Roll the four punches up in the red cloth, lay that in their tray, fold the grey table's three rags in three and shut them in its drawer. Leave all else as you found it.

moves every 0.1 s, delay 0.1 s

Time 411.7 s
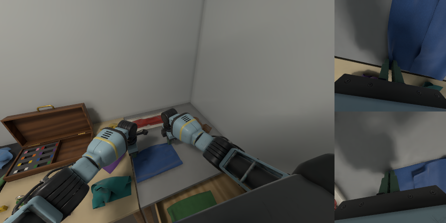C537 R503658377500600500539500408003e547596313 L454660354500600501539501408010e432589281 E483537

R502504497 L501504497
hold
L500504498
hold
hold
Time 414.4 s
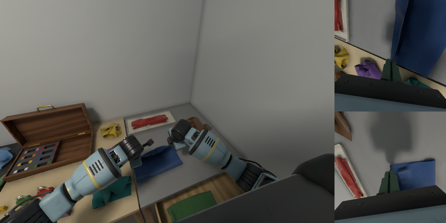C537 R508647364485591538535541416002e575612298 L459648341484591538536541416003e413602266 E483537

R506501486510500504500 L507502485510500505500
R506503486510500504500e522506481 L506503486510500504500
R506505486510500504500 L505504486510500504500
R506506486510500504500 L506506486510500504500
R506508486510500504500 L506508486510500505500
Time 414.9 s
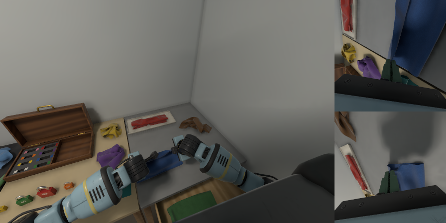C537 R511648357478581554531559425002e586617287 L462649334477581554532559426003e411607260 E483537

R505509487510500504500 L505509487510500505500
R505510489509500504500 L505510489509500504500
R504509490508499504500 L504510491508500503500
R503507493506500503500 L503507493506500502500
R501505496504500501500 L502505496503500502500
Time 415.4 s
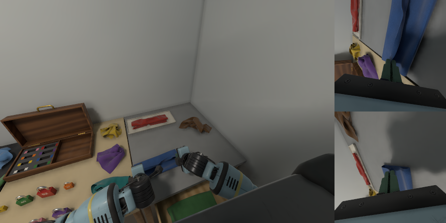C537 R514652351472569567527572436002e594620275 L465654328472569567527572437003e412612255 E483537

L501502499501500501500
R500502500500500500500 L500501500
hold
hold
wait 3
R501500497 L500500499
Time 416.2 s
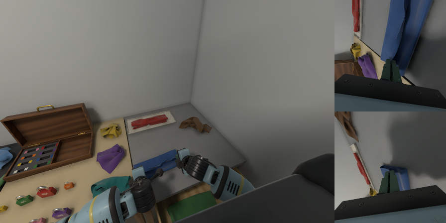C537 R514653350472568568526574438002e595620272 L465655327471567568526574438003e412613254 E483537

R502500495501500501500 L500500499501501500500
R502500496
hold
hold
hold
R500500500500500500523 L501500500500500500523
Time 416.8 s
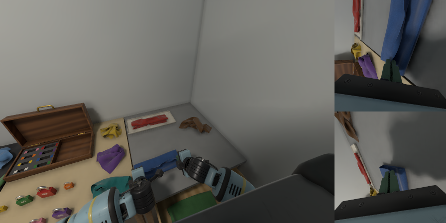C537 R514653349471567569526575438002e596620271 L465655327472567569526574438003e412613253 E483537

hold
hold
hold
L500501499
R501501499
R501501498499500499500 L501500497499499500500
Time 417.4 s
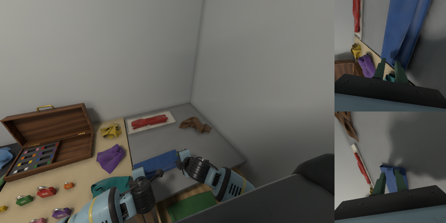C537 R514653349471567569526575438025e596620271 L465655327472567569526574438026e412613253 E483537

R502500495497499498500 L502500494497499499500e499498502
R503500492495499498500 L504501492495500498500
R505500490493500497500 L503501491493500497500
R505501489491500496500e502496508 L504501489491500496500
R504501489491500496500e502495509 L504501489491500496500
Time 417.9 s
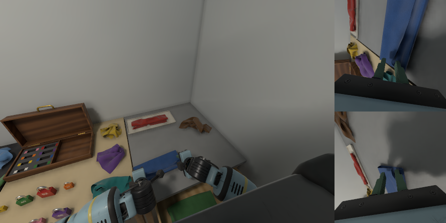C537 R516653346473572564528569434025e597619272 L467655324473572564528569434026e412613254 E483537

R504501489491500496500 L505501489491500496500
R505501490491500496500 L505501490490500496500
R505502490490500496500 L505503490490500496500
R504502490490500496500 L504503490491500496500
R504502490491500496500 L504502490491500497500
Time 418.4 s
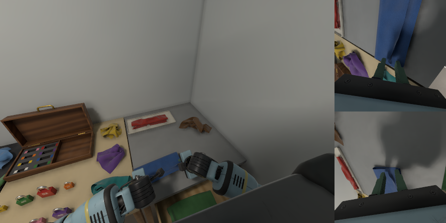C537 R518654340479584550533555423025e597618276 L469656318479584550533554423026e412613254 E483537

R504502491492500496500 L503501491492500497500
R503502492493500497500 L503502492493500497500
R502501495495500498500 L502502495495500498500
R501501497497500499500 L501501498497500499500
L501500499
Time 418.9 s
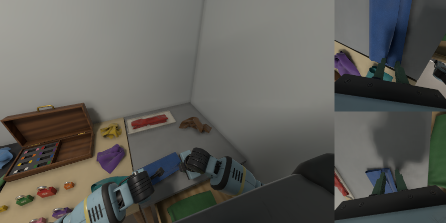C537 R520655336484591538536542416025e596618278 L471657314484591538536542416026e413614253 E483537

hold
hold
hold
R500498500499500499505 L500499500499500499504
R500497501498499499500 L500497500498499499500
R499493502495498498500 L500494499495497498500
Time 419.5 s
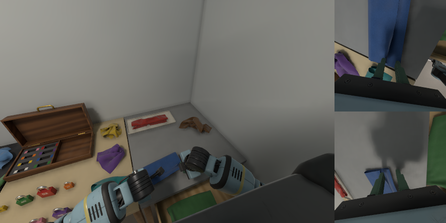C537 R520655335485592537536540416030e595618279 L471656313485592536536539415030e413614253 E483537

R499491503492497497500 L500491499493496497500
R497492506490496496500 L499491501491496495500
R495495507489496495500 L498494503489496494500
R494497509489496494500 L496497504489496494500
R493498510489495493500 L496499505489496494500
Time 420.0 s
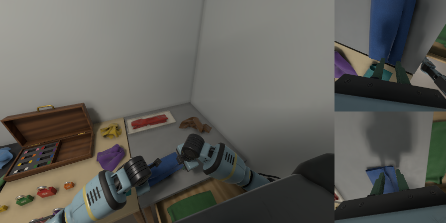C537 R518651338490597520544523413030e589616287 L471653314490597520545523413030e415613256 E483537

R493499510489495493500 L496499506489496494500
R493499510489496494500 L496498506489496494500
R494498509490497495500 L496499505490496495500
R494498508491497495500e482490518 L497499504491497495500
R496499506494498496500e489490515 L498499503494498496500
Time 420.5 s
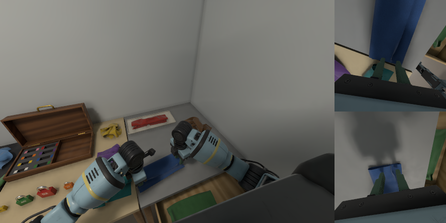C537 R515651343500600500552500414030e577612298 L468652316500600500552500415030e417611259 E483537

R498500504497499498500e496492510 L499500502497499498500
L499500501499499500500
hold
hold
hold
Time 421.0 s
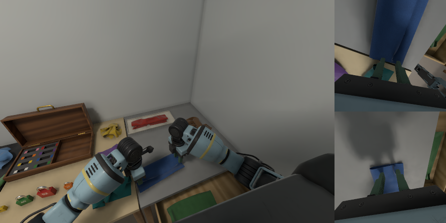C537 R514651345503600496553495415030e574609302 L468652317503600496553495416030e417610261 E483537

R500501500 L500501500
R501502499 L501503500
R502506499499499500500 L502506501499500500500
R503509499 L502509501
R502511499 L502510501
R502510499 L501510501
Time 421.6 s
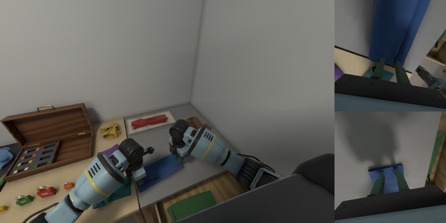C537 R515653344503600495554494416030e574609301 L469655318503600495553494416030e418610261 E483537

R500507499 L500508501
R500505500 L500505500
hold
hold
hold
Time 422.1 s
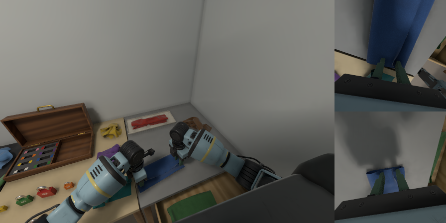C537 R515656344503600495554494416030e575610300 L469658318503600495553494416030e419611260 E483537

hold
R500501500 L500501500
L500502500
R500502499 L500502500
L500502500
R500501500
R500501500 L500502500
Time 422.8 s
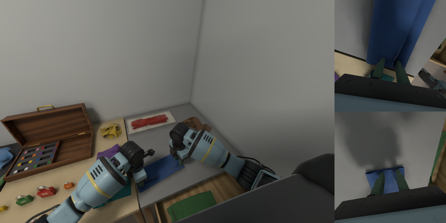C537 R515657344503600495554494416031e575611300 L469659318503600495553494416030e419611260 E483537

R500502500 L500502500
hold
R500501500500500500497
R500500500500500500509 L500502500
hold
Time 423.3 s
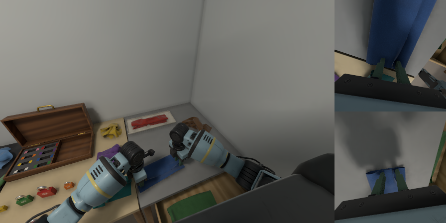C537 R515657344503600495554494416028e575611300 L469659318502600495553495416030e419611260 E483537

hold
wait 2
R500501501500500500497 L500502500500500499497
L500501501
R499501502500500500497 L500501501499500500497
hold
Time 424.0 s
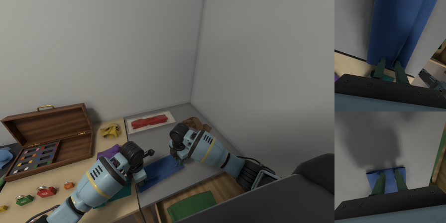C537 R515657344503600495554494416026e575611300 L469659318503600496553495416027e419611260 E483537

R499500502500500500497 L499501501500500500497
R499501501 L499502501
R499501501500500500497 L499501501500500499497
L499501501
R500501501500500500497 L499502501500500500497
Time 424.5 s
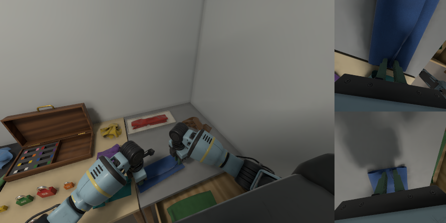C537 R515658345503600495554495416017e574611300 L468659319503600495553495416018e419611260 E483537

R499501502 L499501502
R499501502500500500497 L499501502500500500497
hold
R499501501500500500497 L499502501500500500497
L499502501
